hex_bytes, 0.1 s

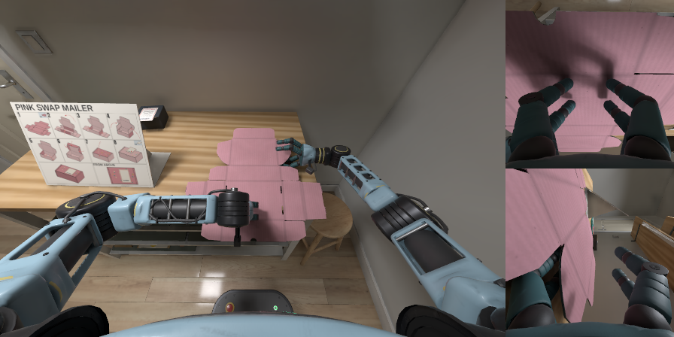R 106 476 474, -98 10 17, -10 -100 2, 69, tips 19 -43 131, 19 43 131, -19 43 131, -19 -43 131. L -40 529 255, 0 91 42, -100 0 1, 44, tips 18 30 131, 19 -31 131, -19 -30 131, -19 30 131. Base. Head 0 50. Camera 548, 0 77 64, 100 0 0

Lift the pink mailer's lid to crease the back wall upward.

80080080080080080060A8008008008008008008008008008008008007AB7FE7C97FE83A8019A8800800800800800800800800800800800800800800800800800
